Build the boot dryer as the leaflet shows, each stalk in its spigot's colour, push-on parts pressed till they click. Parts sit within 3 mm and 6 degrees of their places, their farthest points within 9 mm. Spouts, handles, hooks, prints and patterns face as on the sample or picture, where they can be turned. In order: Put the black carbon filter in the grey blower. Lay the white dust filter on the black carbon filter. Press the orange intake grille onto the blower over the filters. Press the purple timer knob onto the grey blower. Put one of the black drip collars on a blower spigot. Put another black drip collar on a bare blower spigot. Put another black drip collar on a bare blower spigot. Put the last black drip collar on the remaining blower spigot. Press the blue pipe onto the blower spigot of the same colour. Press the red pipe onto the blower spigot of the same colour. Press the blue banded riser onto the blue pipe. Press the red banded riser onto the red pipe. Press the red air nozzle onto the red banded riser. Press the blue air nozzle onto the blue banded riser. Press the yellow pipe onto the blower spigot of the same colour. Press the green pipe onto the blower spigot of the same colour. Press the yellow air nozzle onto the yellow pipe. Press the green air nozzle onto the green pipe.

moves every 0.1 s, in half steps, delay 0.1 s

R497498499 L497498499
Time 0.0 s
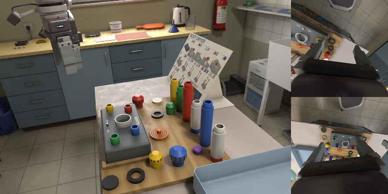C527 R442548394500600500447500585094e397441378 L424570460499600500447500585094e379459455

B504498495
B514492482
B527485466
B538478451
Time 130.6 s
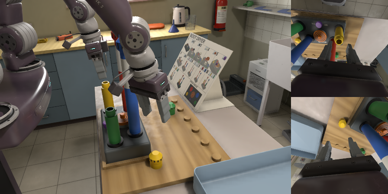C527 R502583380515598512423504563055e448474364 L454575448511599505485497599046e407462446

R490568510497466504500 L480500608502486508500
R489570509497466504500 L483498608500486509500
R491570505498466505500 L486496609498486508500
R493568504500468504500 L490496609497486506500
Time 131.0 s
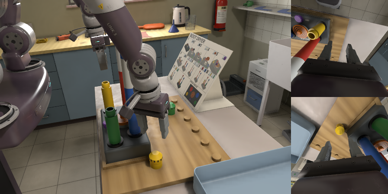C527 R501599382508599513409502541055e457483366 L451575471504600503475498597046e407462454

R497558502499478503500 L491498606498486505500
R497546499498486501500 L491498602498488505500
R496524497500492500500 L492498583497490504500
L494498559499492503500
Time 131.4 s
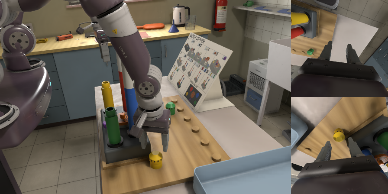C527 R500611382503599513403500526055e465494368 L449575493500600499466501594046e410465465

L494498531
R499498498
hold
hold
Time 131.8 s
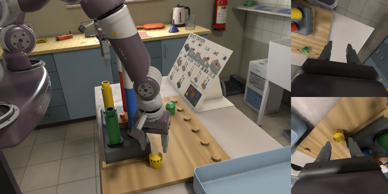C527 R500611382503599514403500525055e465494368 L448575499500600499464501593046e411466470

hold
hold
R497522499
R499546498
R499548498502500499500
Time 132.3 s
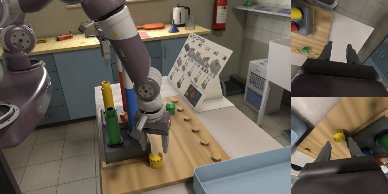C527 R500613382503599513403500525055e466496368 L448575499500600500464500593046e411466470

R499540498
R499522498
hold
hold
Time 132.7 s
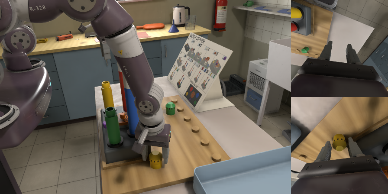C527 R501622382503599514403500525055e469503368 L449575499499600500464500593046e411466470

hold
hold
R497498499500500500475
hold
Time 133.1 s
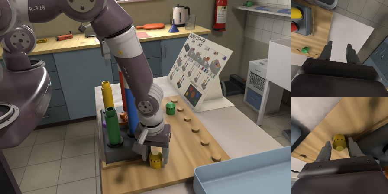C527 R501622382504599514403500525055e469503368 L449575499499600500464500593046e411466470

hold
hold
R499486498
R496462497499502498500
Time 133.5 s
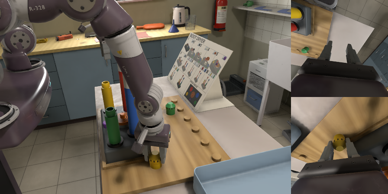C527 R500622382504599514403500525040e469503368 L449575499499600500464500593046e411466470

R488436495499506498500
R476414490498512501500
R466404489497518502500 L497498499
R460402490497522502500
